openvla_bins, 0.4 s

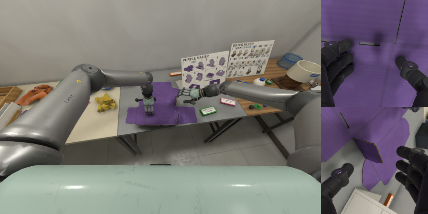R 165 -69 811, -68 14 72, -62 -63 -47, 66, tips 0 -42 145, 23 41 147, 0 41 147, -23 41 147. L -83 10 852, 1 57 82, -2 -82 57, 66, tips 0 42 145, 23 -41 146, 0 -41 147, -23 -41 146. Base. Head 0 56. Camera 1552, 0 -56 -83

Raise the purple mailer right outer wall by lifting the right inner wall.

191 179 106 129 125 131 133 128 128 128 128 128 128 128 128 128 128 128 128 128 128 128 128 128 128 143 128 128 128 128 128 128 128 128 128 128 128 128 128 128 128 128 128
